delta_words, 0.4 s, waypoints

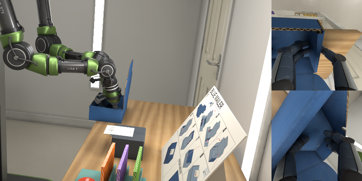R -89 469 1317, -18 77 61, -67 -55 50, 38, tips 0 -28 146, 12 26 147, -12 27 147. L -83 467 1449, 23 97 10, 11 -12 99, 15, tips 0 9 145, 12 -25 144, -12 -22 144. Base. Camera 503, 3 27 96, 100 -9 0

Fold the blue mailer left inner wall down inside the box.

R left 2 down 8 tipleft 1 open 23t500478502i500500500m500501500 L right 1 down 1 away 1 tipnear 7 cw 2 tipleft 1 close 14t500479487i500505499m500512498 B500500500
